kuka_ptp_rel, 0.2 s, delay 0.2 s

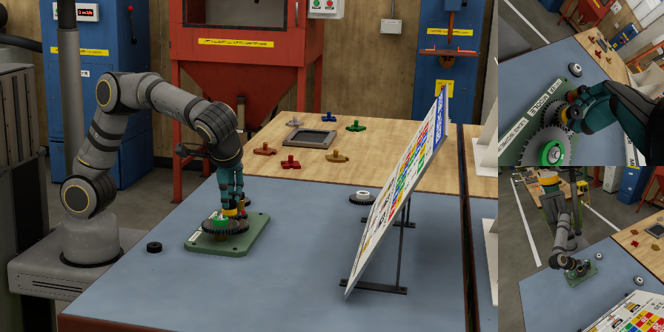R joints 3 16 -29 84 40 99 -117, 426 -77 73, 0 -1 -100, 8 100 -1, 26, tips 13 19 104, 20 57 105, 6 57 105. Torso joints 358. Base. Camera 818 -1370 558, -25 92 -29, 96 27 1

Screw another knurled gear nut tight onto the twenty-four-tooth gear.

PTP_REL {A1 -0.73, A2 -10.59, A3 4.81, A4 10.11, A5 -9.98, A6 -18.69, A7 27.68}
GRIP(6.2)
SET_thumb({thumb_x 0.1, thumb_y -1.4, thumb_z 1.7})
SET_middle({middle_x -0.5, middle_y -1.0, middle_z 0.3})
